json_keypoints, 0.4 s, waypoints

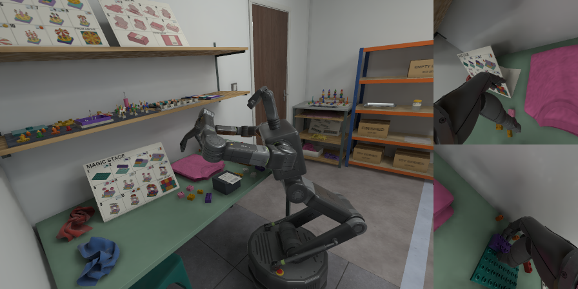R 535 -499 27, -15 -17 -97, 74 -67 0, 30, tips 15 21 125, 23 65 125, 7 66 125, -10 41 66, -21 40 59. L 547 -21 219, 0 0 -100, -100 0 0, 96, tips 15 12 123, 21 -106 124, 4 -106 125, -13 -107 122, -28 -104 102. Base. Camera 277 1117 648, 10 -93 -34, -99 -8 -9
{"right": {"points": [553.6, -478.8, 143.4, 516.9, -482.0, 26.6, 553.9, -515.2, 26.4], "thumb": [15.2, 21.2, 124.7], "index": [23.4, 65.5, 125.4], "middle": [6.7, 66.4, 124.9], "ring": [-9.7, 40.6, 65.8], "little": [-21.4, 39.6, 59.1]}, "left": {"points": [546.9, -21.7, 338.8, 488.6, -21.5, 218.9, 604.6, -21.4, 218.7], "thumb": [15.1, 12.0, 123.1], "index": [21.1, -105.7, 124.2], "middle": [4.0, -106.2, 125.3], "ring": [-12.5, -106.9, 121.6], "little": [-28.1, -104.4, 102.2]}, "base": [0.0, 0.0, 0.000]}

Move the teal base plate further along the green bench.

{"right": {"points": [554.2, -479.9, 162.3, 524.4, -489.2, 45.4, 546.9, -509.8, 45.3], "thumb": [18.3, 57.1, 111.9], "index": [21.7, 49.1, 119.3], "middle": [5.5, 50.0, 117.8], "ring": [-9.7, 40.6, 61.0], "little": [-20.5, 39.6, 55.7]}, "left": {"points": [547.0, -21.9, 338.7, 488.7, -21.6, 218.9, 604.7, -21.5, 218.5]}}
